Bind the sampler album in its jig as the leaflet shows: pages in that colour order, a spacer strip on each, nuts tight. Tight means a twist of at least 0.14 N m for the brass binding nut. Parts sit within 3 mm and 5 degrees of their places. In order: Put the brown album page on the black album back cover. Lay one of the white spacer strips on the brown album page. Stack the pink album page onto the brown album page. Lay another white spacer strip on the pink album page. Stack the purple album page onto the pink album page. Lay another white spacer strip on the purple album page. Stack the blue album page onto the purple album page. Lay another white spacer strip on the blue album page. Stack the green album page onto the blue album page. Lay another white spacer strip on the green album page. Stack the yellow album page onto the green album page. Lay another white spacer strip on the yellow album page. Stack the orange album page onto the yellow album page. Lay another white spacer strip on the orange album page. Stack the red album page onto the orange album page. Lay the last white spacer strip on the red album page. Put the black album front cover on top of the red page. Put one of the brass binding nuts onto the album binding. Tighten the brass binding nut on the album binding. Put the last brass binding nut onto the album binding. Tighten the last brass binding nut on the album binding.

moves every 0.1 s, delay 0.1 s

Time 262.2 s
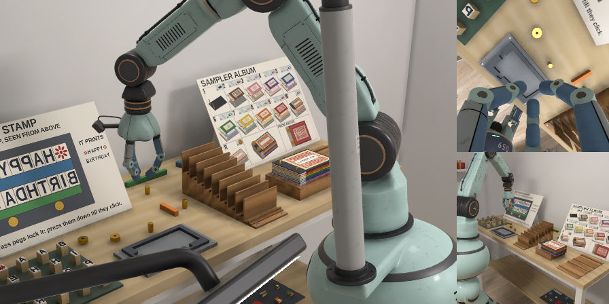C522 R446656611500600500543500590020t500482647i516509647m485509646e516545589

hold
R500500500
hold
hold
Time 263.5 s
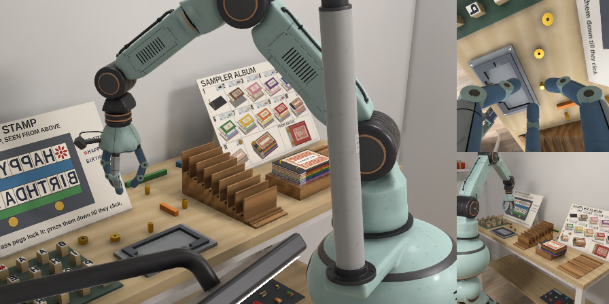C522 R434667611501600500503500600036t500474647i523513647m478513647e503556591

R491524500500483501500
R493525499500483500500
R494526499501482500500
R495525500501483501500
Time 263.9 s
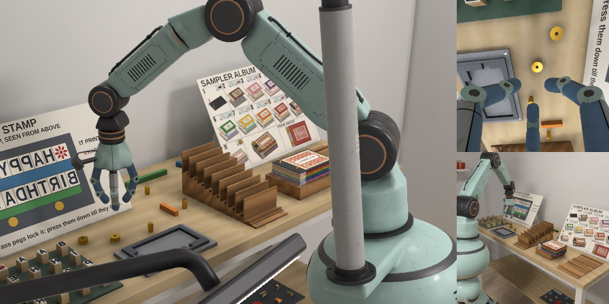C522 R431677611501600500480500598036t500474647i523513647m478513647e497563592

R497522500500485501500
R498519500500487500500
R499514500500491500500
R500508500500495501500
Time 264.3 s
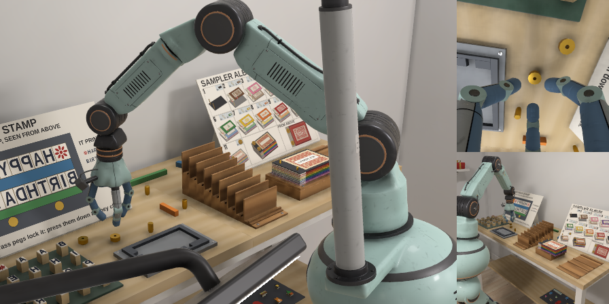C522 R429687611501600500459500591036t500474647i523513647m478513647e494568593

R500503500
hold
hold
R500510502
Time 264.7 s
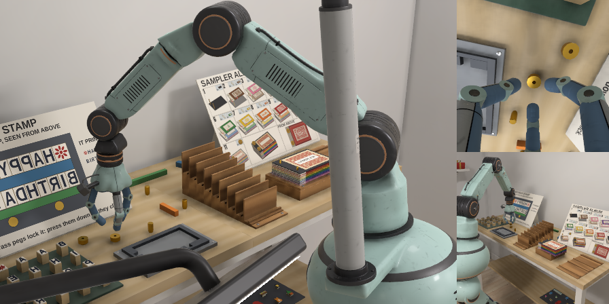C522 R429688611499600500456499590036t500474647i523513647m478513647e494568593

R500520504500500499500
R500521504
R500517503
R500512501
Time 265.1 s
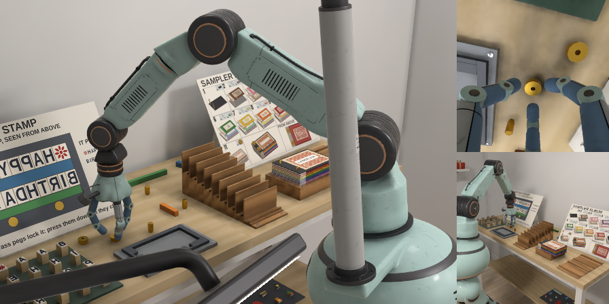C522 R429696612501600500456500590036t500474647i523513647m478513647e491574595

R500510500
R500505500
hold
R500500500
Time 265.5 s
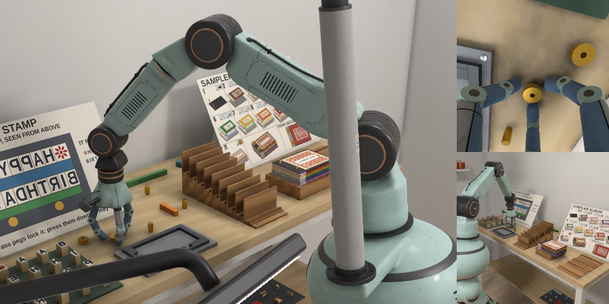C522 R429699612500600500456500590036t500474647i523513647m478513647e490575595

Rt500506500i496497500m504498500
hold
Rt500506500i495498500m504497500
Rt500506500i495498500m504497500
Rt500506500i495498500m504497500
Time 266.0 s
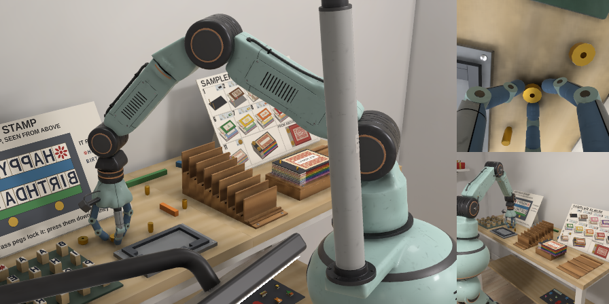C522 R429699612500600500456500590025t500480647i518511647m482511647e490575595

Rt500506500i495497500m504498500
Rt500502499i497498499m503499499
Rt500506497i492495496m508496496
Rt500510494i487492492m513492492
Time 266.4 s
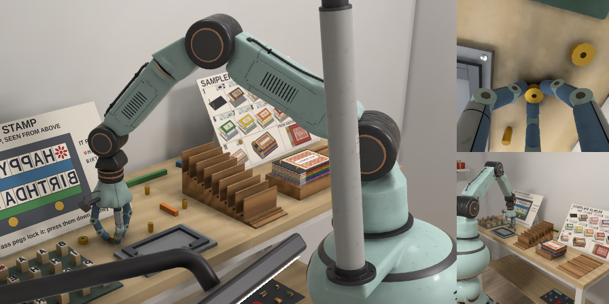C522 R429699612500600500456500590020t500483647i516509647m484510647e490575595

Rt500512494i486492492m514492492
hold
Rt500510495
hold
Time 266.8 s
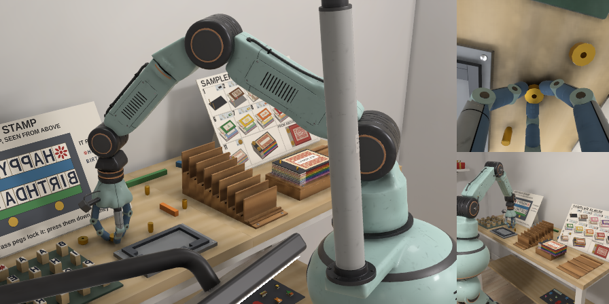C522 R429699612500600500456500590018t500484646i515509647m484509646e490575595

hold
R501492501
R503483502500498500500
R511474507500491500500
R521468512500485500500
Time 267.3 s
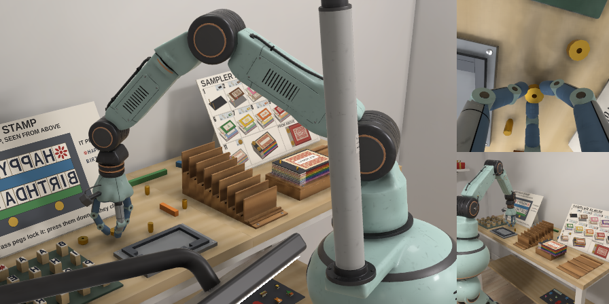C522 R431692614500600500451500587018t500485646i516510647m485507646e493570595

R527468515500482500500i486491492m513495494
R529471517500481499500
R531476519500481499500m513497495
R533479521500481499500
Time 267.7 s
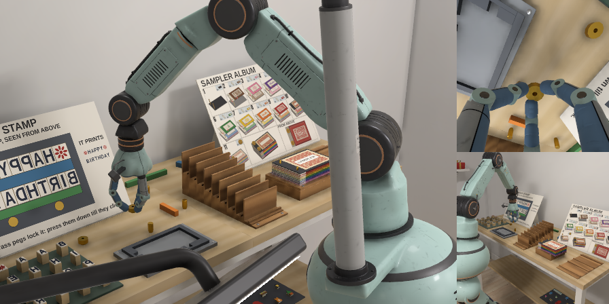C522 R444679621500600500428500570018t500485646i517510647m485507645e504557597

R535481521500481499500
R536484521500482499500
R537486522500482499500m513498494
R537488522500481499500
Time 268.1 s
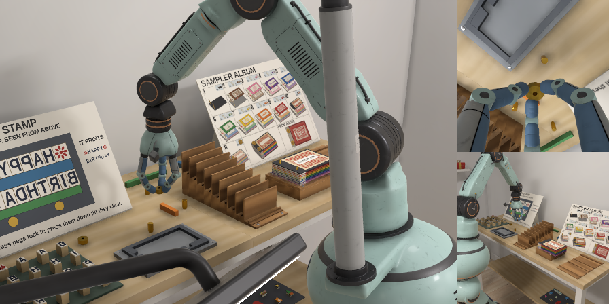C522 R462671632500600500410500544018t500485646i517510647m486507646e516549599

R537490522500481499500
R538491523500481500500
R537492523500482500500
R538494523500481499500
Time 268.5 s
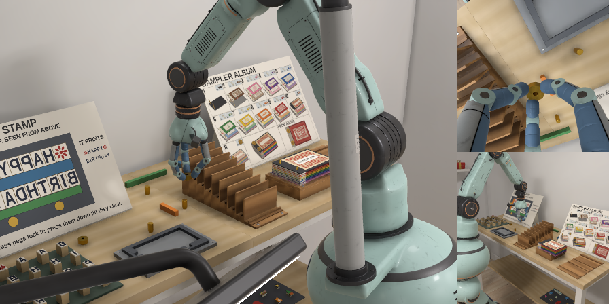C522 R479667642499600499401499516018t500485646i517509647m486508646e526544601

R538495523501481499500
R538495523501481499500
R539497523500481499500i483491491m512498495
R538498523500482499500
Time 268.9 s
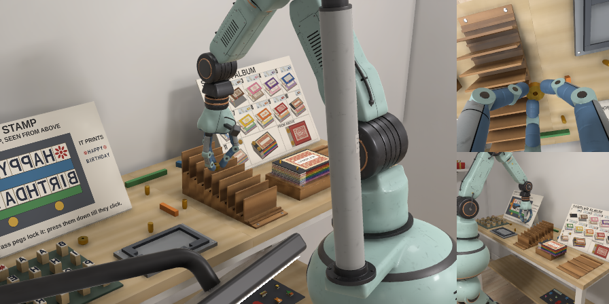C522 R494666651500600499400500491018t500485646i517509647m486508646e533541603

R538499523501482499500
R538500523501481499500t501508497m512498495
R539501523500481499500
R538502523500481499500
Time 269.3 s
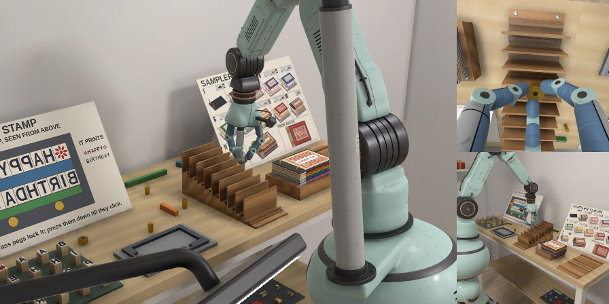C522 R511665661500600499407500463018t500486646i517510647m486508646e539540607

R538504524501481499500
R538506524501481500500
R537508523501481500500
R536509521500482499500
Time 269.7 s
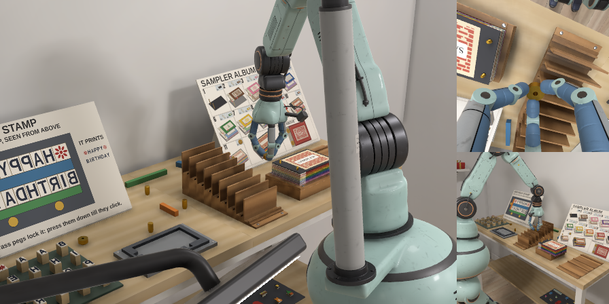C522 R530669672499600500424499435018t500486646i517510647m486508646e544542613

R533510520500483499500
R528511517501486499500
R518508511501490499500
R510504506501494499500t501507497i483491490m512499495
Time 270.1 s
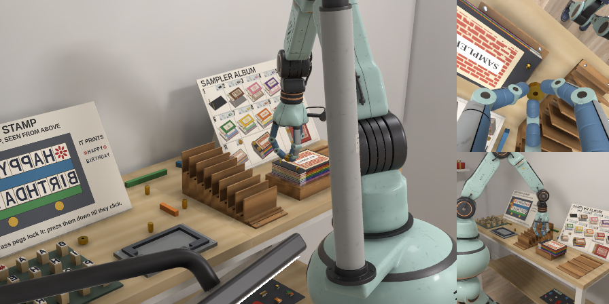C522 R540672678500600499437500423018t500486646i517510647m486508646e548545620

Rt501505497i484492491m509500496
R501501500500500500500t501504498i487493493m507500497
Rt501504498
R500500500t501504498i487493493
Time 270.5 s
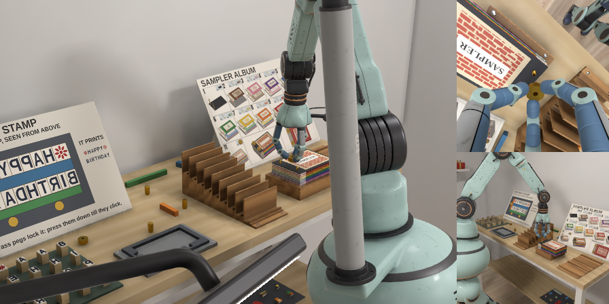C522 R541673679500600500438500421019t500485646i517510647m485509646e548545620

R501500500t501504498i485492492
R506505499
R511509499
R509509500
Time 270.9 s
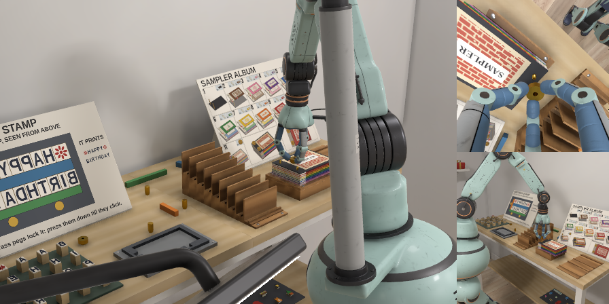C522 R543675679500600500438500421019t500485646i517510646m485509646e549546622

R504507500
R501506500
R500505500
R500503500
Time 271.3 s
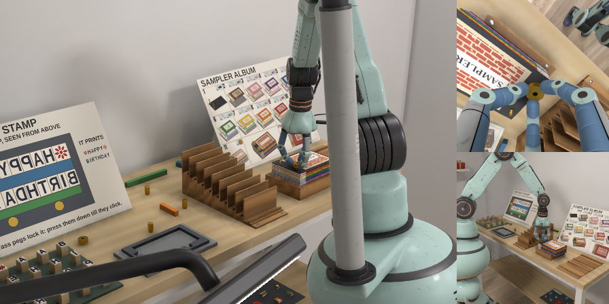C522 R545678679500600500438500421019t500485646i517510646m485509646e549547623

hold
R500501500
Rt501505498i486493493
hold
R500501500500504500500t501506498i485492493m510499497
R500501500500523500500t501507497i484492492m510499496
R500501500500543500500t501507497
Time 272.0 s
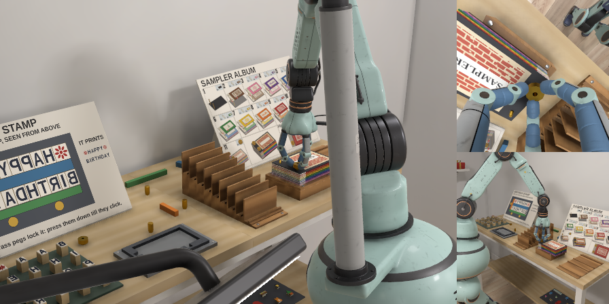C522 R545678679500600500433500426018t500485646i517509646m486509646e549547624

R500501500500552500500t501506497
R500501500500555500500t501506497i484493492m509499497
R499501500500555500500t501506497m508499497
R499501500500554500500
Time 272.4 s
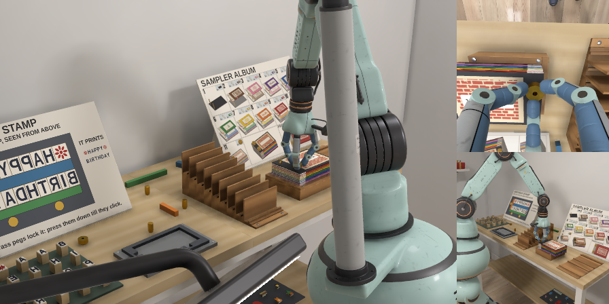C522 R545678679501600500400501495018t500484646i517509646m486509645e549547624

R499501501500554501500
R499501501500554501500t501506497i484494492
R499501501500554500500t501507497
R499501501500554500500t501507498m507499498
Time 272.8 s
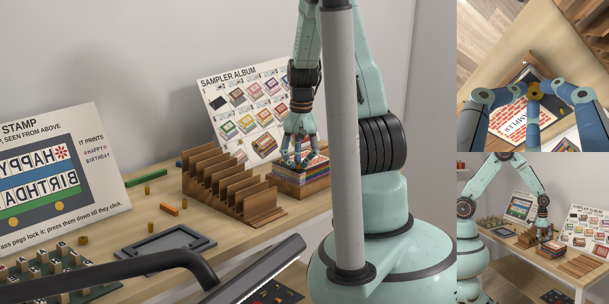C522 R545678678500600499428500569018t500484646i517508646m486508645e549547624

R499501502500555500500t501507498i484495493
R499501502500555500500
R499501502501555500500
R499501502501554500500
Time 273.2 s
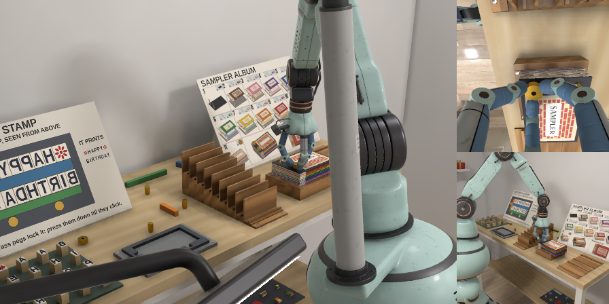C522 R545678678500600499502501600019t500483647i516508646m485508646e549547624

R499501503501554500500
R500501503500555500500
R500501503501555500500
R500501503501555500500
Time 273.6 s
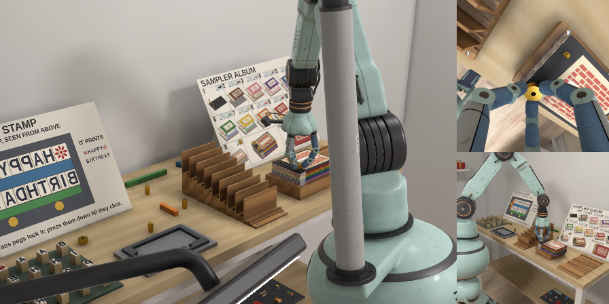C522 R545678678501600499581500558019t500483647i515509646m484508646e549548624

R500501502501554500500
R501501502501555500500
R501501501500555500500t501507496i487493493m510500496
R500501501500555501500
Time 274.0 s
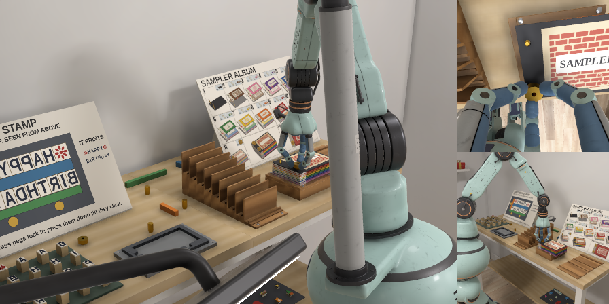C522 R544678678500600500600499491019t500484647i515510646m484508646e549548624

R500501501501554500500
R501501500500554500500
R501501500500554500500
R500501500500550500500t501505498i489495495m507499498
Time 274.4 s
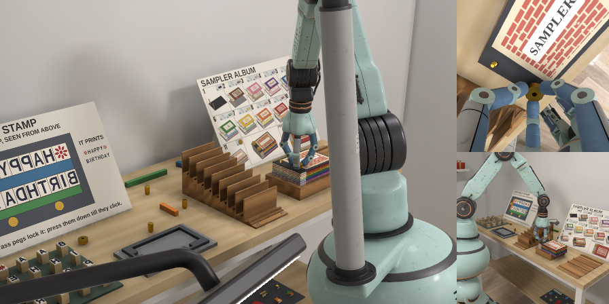C522 R545678679500600500560500420019t500484646i516509646m485509646e549548624

R500501500500531500500t500502499i496498498m502500499
R500501500500510500500t500499500i501501500m499500500
Rt500497500i502502500m497502500
Rt500496500i503502500m496502500
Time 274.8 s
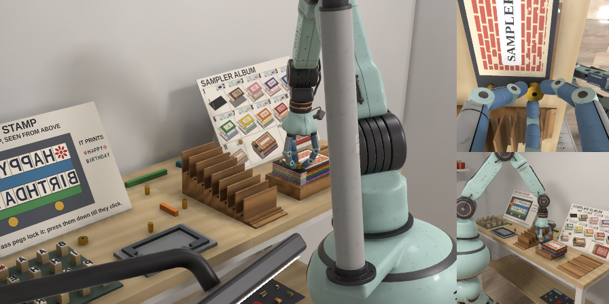C522 R545678679500600500526500403021t500483646i518510646m484509646e549548624

Rm497502500
R500500500500500500500t500497500i501501500
Rt500497500
R500500500500496500500m499501500
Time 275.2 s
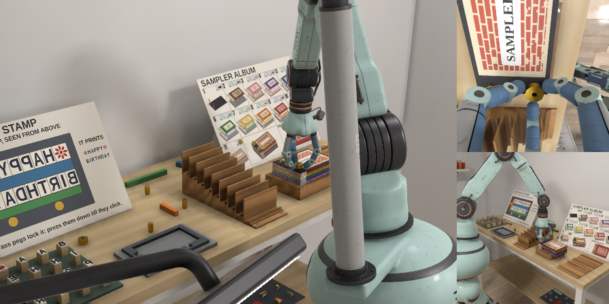C522 R545678679500600500526500404028t500479646i520512646m481511646e549548624

R500500500500477500500
R500500500500456500500
R500500500500447500500
R500500499500446500500
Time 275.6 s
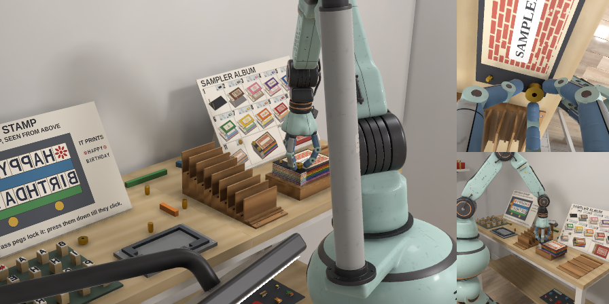C522 R545678679500600500566500425030t500477646i520512646m480512646e549548624

R500500499500445500500
R500500500500445500500
R500500500500446500500
R500500500500446500500
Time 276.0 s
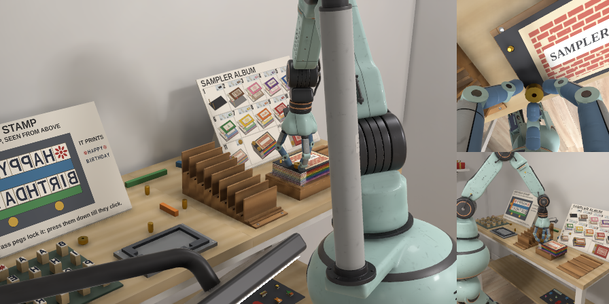C522 R545678679500600499600500498030t500477646i520512646m480512646e549548624

R500500500500445500500
R500500500500446500500i501500500
R500500500500445500500
R500500500500446500500
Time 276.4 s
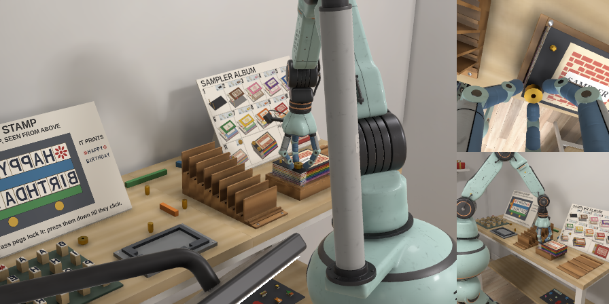C522 R544678678500600500568500573030t500477646i520512646m480512646e549548624

R500501500500446500500
R500501500500445500500
R500500499500445500500
R500500499500446500500
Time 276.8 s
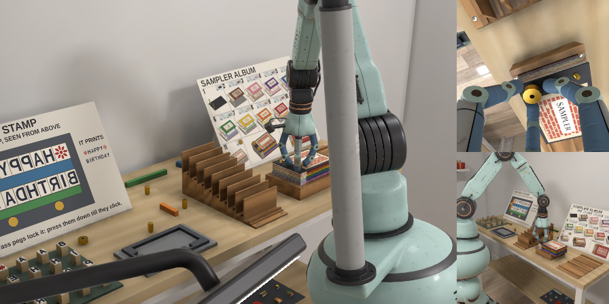C522 R544679678500600500492500600031t500477646i521512646m480512646e549548624

R500500500500445500500
R500500500500445500500
R500500500500445500500
R500500500500446499500
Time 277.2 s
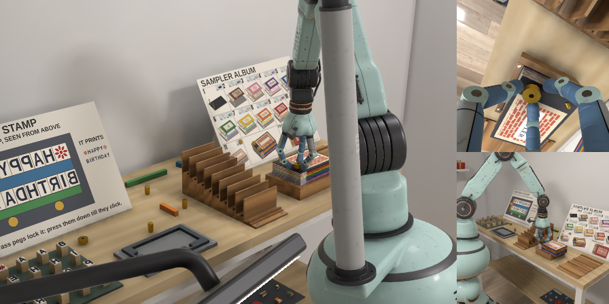C522 R544679678500600500420500561031t500477646i521512646m480512646e549548624

R500500500500445499500
R500500500500445500500
R500500500500446500500
R500500499500445500500
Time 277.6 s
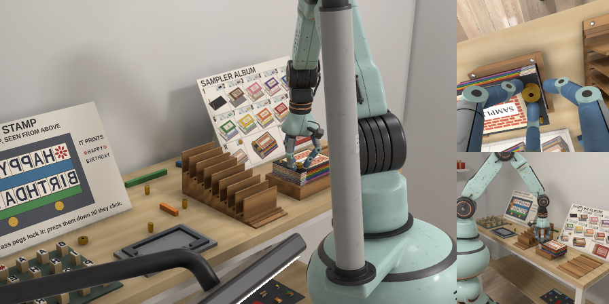C522 R545679678500600500404500472031t500477646i521512646m480512646e549548624

R500500499500445500500
R500500500500446500500
R500501500500446500500
R500501500500450500500t500504500i496498500m503498500
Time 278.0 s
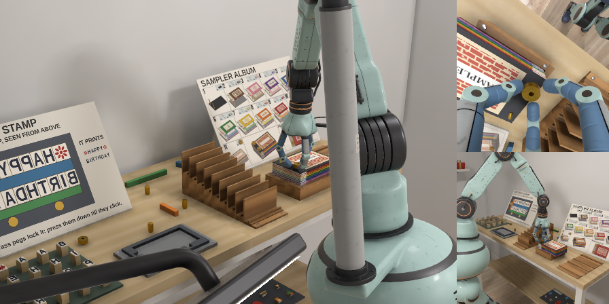C522 R544679678500600499448499415031t500477646i521512646m480512646e549548624

R500500500500468500500
Ri496498500
R500500500501498500500t500499500i496498500m503498500
Ri496497500m503498500
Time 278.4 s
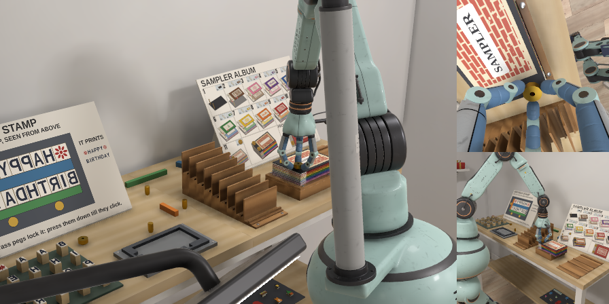C522 R545679678500600499484499401024t500480646i517510647m483510646e549548624

Ri500499500m503498501
Rm503498500
R499500500500504500500i501500499m504498500
R499500500500523500500m505497500
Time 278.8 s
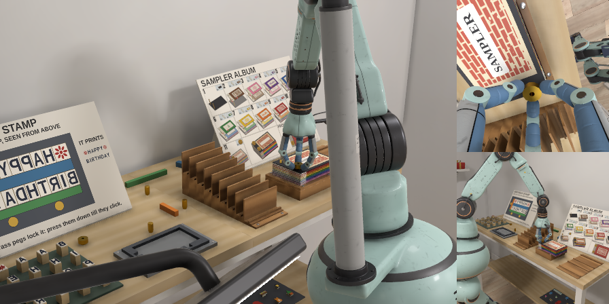C522 R544679678500600500482500402022t500478646i517510647m486508647e549548624

R500500500500544500500t500503499i495497498m503498498
R501500500500553500500t500506498i490495497m506495496
R501500500499554500500t500509496i488494494m509493493
R500500500499554500500i490494495m509493494
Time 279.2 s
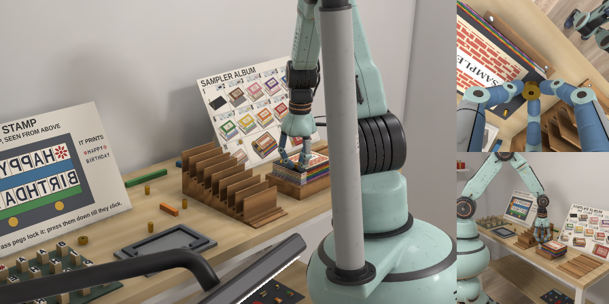C522 R544679678500600500427500431019t500479646i514508646m488508646e549548624

R500500500500555500500
R500500499500555500500i492494496
R500500499500555500500
R500500499500555500500
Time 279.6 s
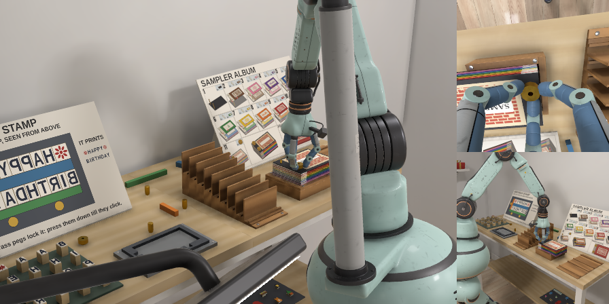C522 R544679678500600500400500508018t500479646i513508646m488508646e549548624

R500500498500555500500
R500500498500554500500
R500500498500555500500
R500500498500555501500
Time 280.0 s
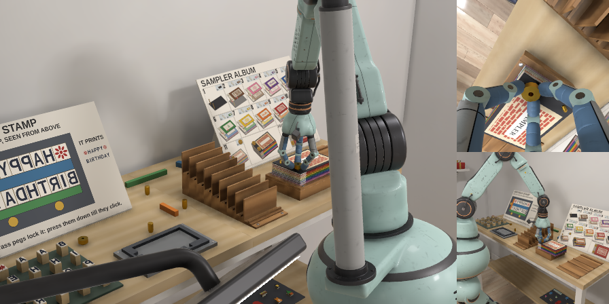C522 R544679678501600500440500580018t500479646i513509646m488508646e548548624

R500500498500554501500i493493496m509492494
R499500498500554500500
R499500499500556500500
R498500499500555500500
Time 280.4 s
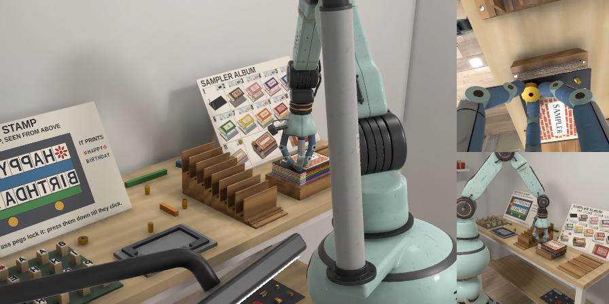C522 R545679678500600500529500596018t500480646i513509646m487508646e549548624

R498500499500555500500
R498500500500555501500i495492496m509493495
R498500500500554501500
R498500500500554500500
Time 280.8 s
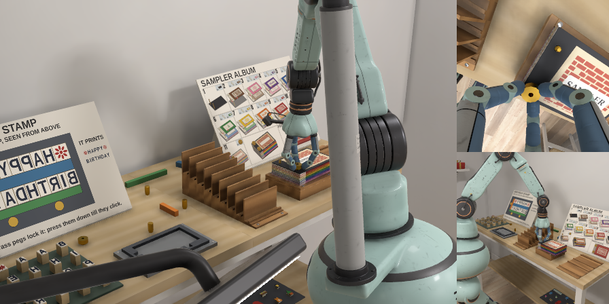C522 R545679678500600500586500552018t500480646i513509646m487508646e549548624

R498500500500554500500i494491496m510492495
R498500500500555500500
R498500501500555500500
R498500501500555500500
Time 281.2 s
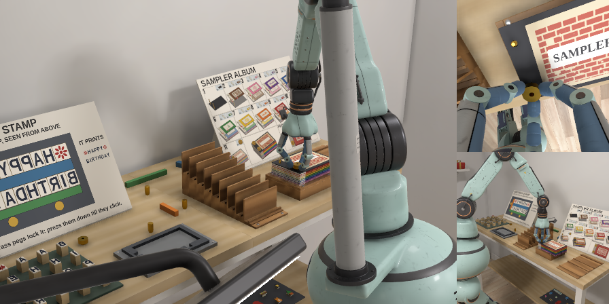C522 R545679678500600499596499472018t500480645i514509646m488509646e549548624

R498500502501555500500
R498500502501555500500
R499500502501551500500t499506498i495494497m507493496
R500500503500531500500t500502499i498498499m502498499
